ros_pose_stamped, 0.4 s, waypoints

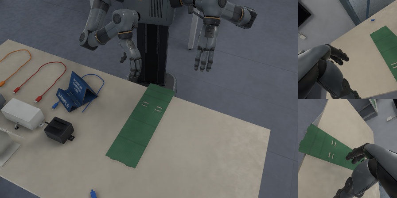R 508 -14 946, 17 -27 -95, 63 77 -10, 91, tips 17 -8 123, 28 99 125, 6 101 125, -17 101 121. L 531 294 1070, 0 0 -100, -100 2 0, 91, tips 17 8 123, 28 -99 125, 6 -101 125, -17 -101 121. Camera 1354 221 1771, -63 -10 -77, -17 98 1
right_pose: {position: {x: 0.5076, y: -0.0143, z: 0.9463}, orientation: {x: 0.327, y: 0.931, z: -0.098, w: 0.127}}
right_gripper: {position: 0.0914}
right_thumb: {thumb_x: 0.0170, thumb_y: -0.0076, thumb_z: 0.1235}
right_index: {index_x: 0.0284, index_y: 0.0994, index_z: 0.1248}
right_middle: {middle_x: 0.0056, middle_y: 0.1012, middle_z: 0.1246}
right_ring: {ring_x: -0.0174, ring_y: 0.1007, ring_z: 0.1212}
left_pose: {position: {x: 0.5307, y: 0.2937, z: 1.0699}, orientation: {x: -0.699, y: 0.715, z: 0.001, w: 0.000}}
left_gripper: {position: 0.0915}
left_thumb: {thumb_x: 0.0170, thumb_y: 0.0078, thumb_z: 0.1233}
left_index: {index_x: 0.0284, index_y: -0.0993, index_z: 0.1248}
left_middle: {middle_x: 0.0056, middle_y: -0.1010, middle_z: 0.1246}
left_ring: {ring_x: -0.0174, ring_y: -0.1006, ring_z: 0.1211}

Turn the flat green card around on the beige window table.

right_pose: {position: {x: 0.5128, y: -0.0063, z: 0.9144}, orientation: {x: 0.327, y: 0.931, z: -0.098, w: 0.127}}
right_gripper: {position: 0.0559}
right_thumb: {thumb_x: 0.0171, thumb_y: 0.0123, thumb_z: 0.1238}
right_index: {index_x: 0.0268, index_y: 0.0816, index_z: 0.1249}
right_middle: {middle_x: 0.0056, middle_y: 0.0817, middle_z: 0.1246}
right_ring: {ring_x: -0.0157, ring_y: 0.0812, ring_z: 0.1211}
left_pose: {position: {x: 0.5693, y: 0.2334, z: 1.0208}, orientation: {x: -0.646, y: 0.763, z: 0.011, w: 0.002}}
left_gripper: {position: 0.0727}
left_thumb: {thumb_x: 0.0170, thumb_y: -0.0021, thumb_z: 0.1240}
left_index: {index_x: 0.0280, index_y: -0.0904, index_z: 0.1248}
left_middle: {middle_x: 0.0056, middle_y: -0.0897, middle_z: 0.1246}
left_ring: {ring_x: -0.0164, ring_y: -0.0906, ring_z: 0.1211}
